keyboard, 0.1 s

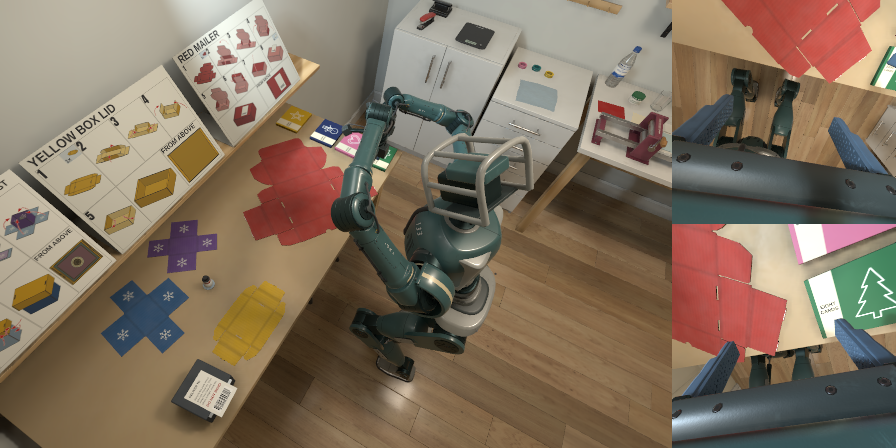R 208 1028 1045, -21 96 -19, 58 28 77, 110. L 155 871 792, 0 100 0, 48 0 88, 110. Base. Camera 1957, 5 83 55, 100 -6 0

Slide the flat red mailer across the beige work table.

R> a12 r2 s7 i2 q1 l1
